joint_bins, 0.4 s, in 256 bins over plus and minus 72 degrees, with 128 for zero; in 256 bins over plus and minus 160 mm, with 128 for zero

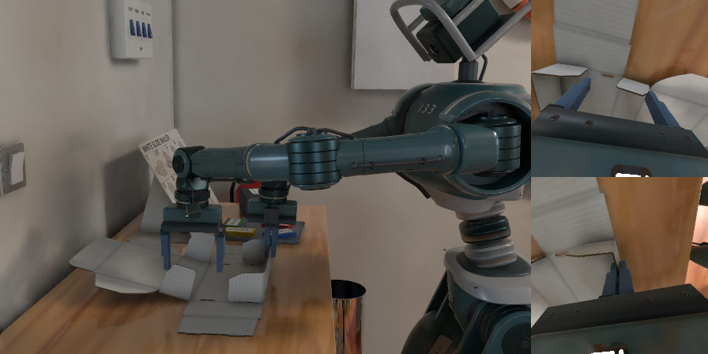R joints 66 27 -77 103 -112 95 -17, 430 -74 51, 3 1 -100, -100 3 -3, 3. L joints 87 18 -96 61 -89 82 -48, 579 111 82, 0 0 -100, 100 -4 0, 97. Torso joints 433. Base. Camera 387 1220 480, 4 -98 -19, -100 -5 1

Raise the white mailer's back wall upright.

128 128 128 128 128 128 128 0 130 137 128 149 127 128 140 224 128 128 128 128
